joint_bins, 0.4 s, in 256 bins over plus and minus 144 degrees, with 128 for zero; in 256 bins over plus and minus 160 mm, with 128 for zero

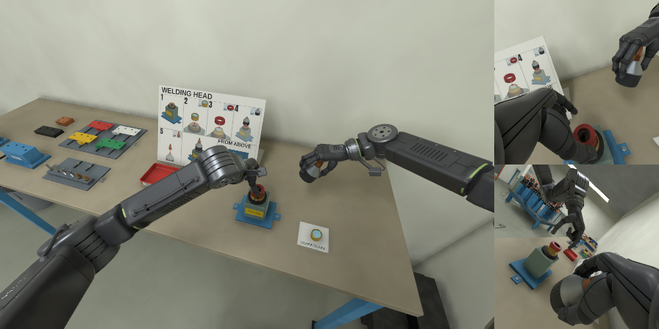R joints 72 62 -86 79 146 -56 -87, 540 -252 143, 9 38 -92, 21 90 39, 45, tips 13 9 104, 20 66 105, 5 67 105, -9 36 47, -18 35 42. L joints 54 18 -64 106 35 -74 69, 504 -81 152, -8 -38 -92, -98 20 0, 37, tips 13 -5 105, 12 -73 106, 5 -37 63, -9 -34 56, -18 -33 50. Torso joints 792. Base. Head -6 45. Camera 135 -11 604, 70 -7 -71, -11 -99 0

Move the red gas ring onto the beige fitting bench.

128 128 128 128 128 128 128 96 128 128 128 128 128 128 128 128 128 128 128 128 128 128 128 128 128 128 128 128 128 128 119 128 128 128 128 128 128 128 128 128 128 128 128 128 128 128 128 128 128 128 128 128
